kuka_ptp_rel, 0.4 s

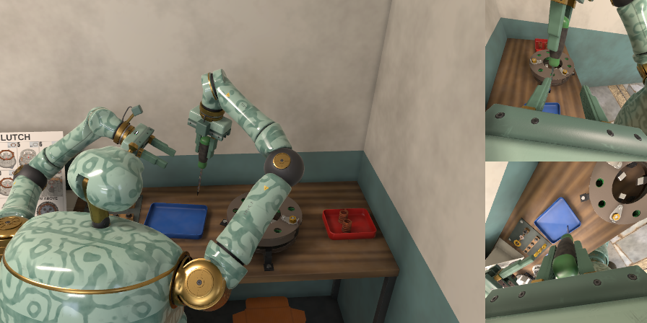R joints 145 27 -94 81 -95 121 31, 529 -106 300, 3 19 -98, -24 -95 -19, 29. L joints 96 33 -47 108 -92 76 143, 494 -4 279, 0 -91 -42, -100 0 0, 52. Torso joints 170. Base. Camera -515 -482 991, 81 21 -55, 26 -97 2

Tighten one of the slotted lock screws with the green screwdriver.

R: PTP_REL {A1 3.03, A2 -0.46, A3 -14.76, A4 -14.67, A5 -8.09, A6 9.69, A7 -3.08}
R: GRIP(0.0)
L: PTP_REL {A1 0.19, A2 1.29, A3 0.86, A4 0.04, A5 1.12, A6 1.04, A7 -0.95}
